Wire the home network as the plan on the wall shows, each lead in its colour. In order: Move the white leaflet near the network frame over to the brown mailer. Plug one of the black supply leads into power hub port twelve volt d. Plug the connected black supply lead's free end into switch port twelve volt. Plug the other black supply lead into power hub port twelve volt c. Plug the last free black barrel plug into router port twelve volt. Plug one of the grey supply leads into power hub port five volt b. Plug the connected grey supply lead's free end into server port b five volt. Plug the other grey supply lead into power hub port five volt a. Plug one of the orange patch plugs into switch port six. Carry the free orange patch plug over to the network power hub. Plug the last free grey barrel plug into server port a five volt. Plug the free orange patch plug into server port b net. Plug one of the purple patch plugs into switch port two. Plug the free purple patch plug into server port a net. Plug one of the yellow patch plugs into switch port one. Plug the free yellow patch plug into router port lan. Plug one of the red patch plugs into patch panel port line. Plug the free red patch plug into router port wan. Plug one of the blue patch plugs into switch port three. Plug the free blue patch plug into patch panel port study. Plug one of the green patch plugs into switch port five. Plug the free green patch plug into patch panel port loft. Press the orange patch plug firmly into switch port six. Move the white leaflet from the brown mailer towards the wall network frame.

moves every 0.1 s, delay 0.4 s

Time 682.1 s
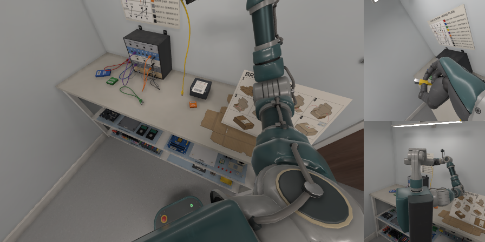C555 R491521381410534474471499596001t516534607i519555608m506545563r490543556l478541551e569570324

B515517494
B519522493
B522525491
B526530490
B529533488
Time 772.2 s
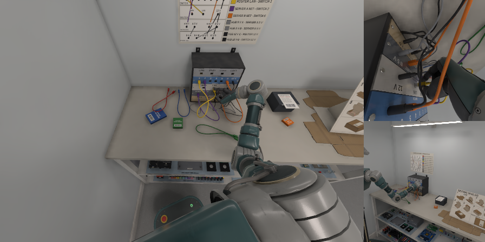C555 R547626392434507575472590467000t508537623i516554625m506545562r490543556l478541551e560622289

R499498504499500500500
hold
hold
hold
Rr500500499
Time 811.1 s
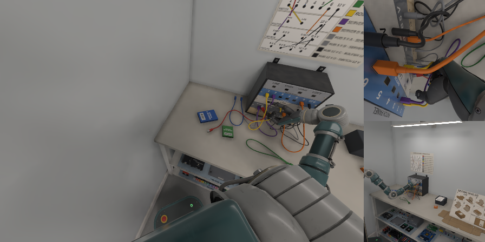C555 R613625358444510582496599486026t515521625i514580625m506544572r490541564l478540558e591615258

Ri500495501l501500500
Ri501495500
Ri501495500
Ri500495500
Ri500496500
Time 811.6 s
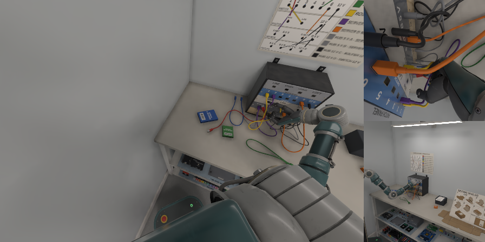C555 R612625358444510582496599485021t515524624i514577625m506543574r490541566l478539559e591615258

hold
R501497497
R504495492i500499500
R507492487
R508489484
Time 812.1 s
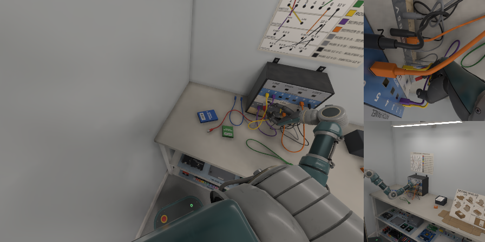C555 R612625358444510582495599485017t515524624i515570626m506543574r490541566l479539559e591615258

R508483483
R507477483
R505471482
R503466482
R500463482i500501500e513487488
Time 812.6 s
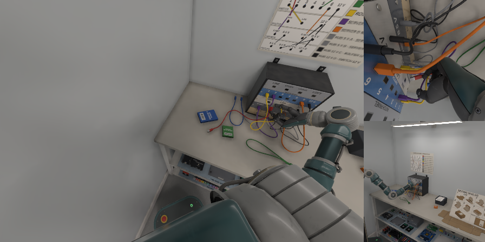C555 R615622353444510583495599485017t515524624i515569626m506543574r490541566l479539559e592614255

R496461482e518481480
R489460482e519479476
R483458482e514482479
R479457482i500499500e513482480
R478457482e512482482
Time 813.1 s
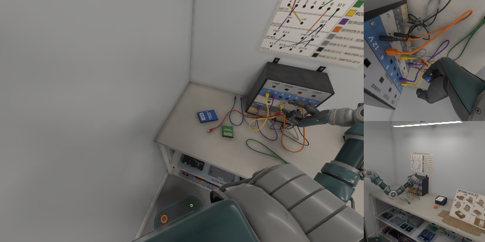C555 R618606344444510583495599485017t515524624i515569626m506543574r490541566l479539559e596611251

R481464484e511482483
R484471487e508486489
R490483492e504493495
R495492497e501498500
Re500500501
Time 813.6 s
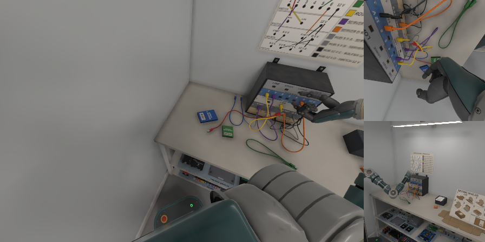C555 R609585335445510583496599485017t515524624i515569626m506543574r490541566l479539559e603601239

hold
hold
hold
R498500501
hold
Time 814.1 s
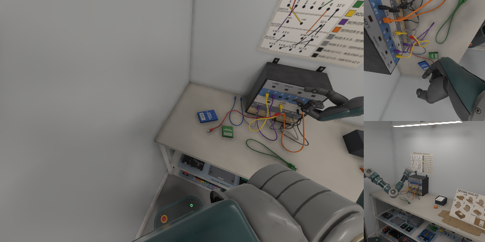C555 R606579332444510582495599485017t515524624i515569626m506543574r490541566l479539559e605597236

R498500501
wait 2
R496500498504497498500t500501500i500498500
R493500494507493495500
R490501491509489493500t501510498i501490498m500500499r500500499l500500499
R488502489510488492500t500502500i500497500m500501500r500499500l500500501
R485505491511487492500t500506499i500494499l500501500
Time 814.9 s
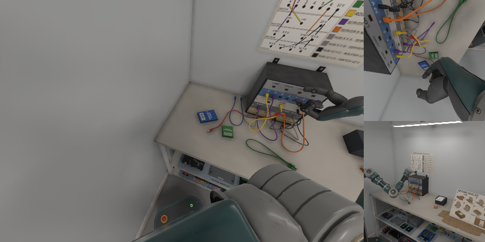C555 R605579333444510582495599485017t515524624i515569626m506543574r490541566l479539559e605598237

R485508494512487492500t501515496i502484495m500500498r500500498l500501498
R487509498512486492500t500499500i500502500m500500501r500500501l500499500
R489510501511486492500i499508502l500499501
R487513502511487491500
R485516503511487491500
